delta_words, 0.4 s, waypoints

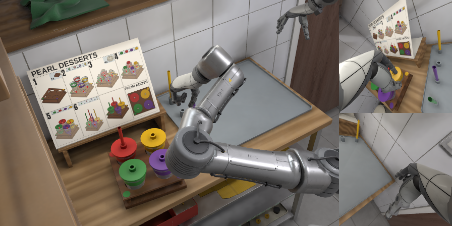R 456 865 1377, 0 100 0, -80 0 60, 104, tips 9 -10 133, 25 112 135, 6 113 135, -11 113 131. L -16 855 966, -2 100 1, 97 2 -26, 14, tips 15 -30 134, 17 -72 136, 6 -47 80, -11 -44 71. Base. Camera 1112, -5 68 73, 100 8 0

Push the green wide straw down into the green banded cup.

R right 1 down 1 away 1r500500500 L right 81 down 27 away 26 cw 1 tipright 1 close 1t500500500i500501500m500500500r500500499 B500500500
